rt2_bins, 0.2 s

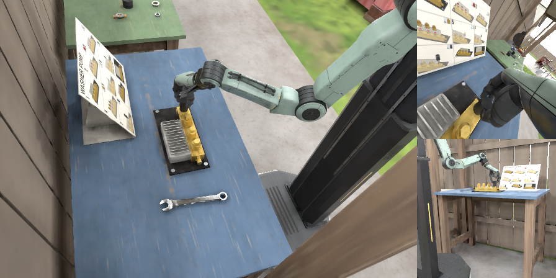R 564 -295 954, 1 0 -100, 26 -96 0, 24, tips 13 34 148, 32 75 150, 8 79 150, -14 52 68. Base. Camera 806 488 1817, -26 -54 -80, -95 30 11

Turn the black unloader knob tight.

0 128 128 128 128 129 70 238 129 126 129 128 130 128 128 128 128 128 128 128 128 128 128
